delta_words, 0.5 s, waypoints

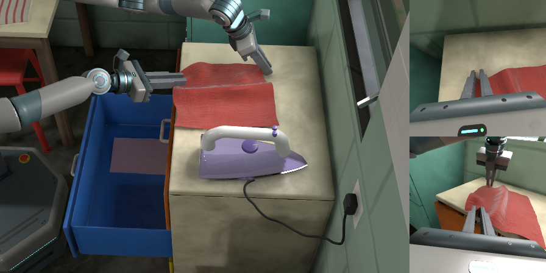R -58 1173 1166, 86 33 38, 41 -1 -91, 13. L 197 1172 1215, 51 86 4, 7 0 -100, 13. Camera 2200, 1 78 63, 100 -1 0

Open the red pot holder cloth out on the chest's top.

R left 4 down 8 away 10 tipaway 1 tipright 1 open 38 L down 5 away 15 tipaway 0 open 38
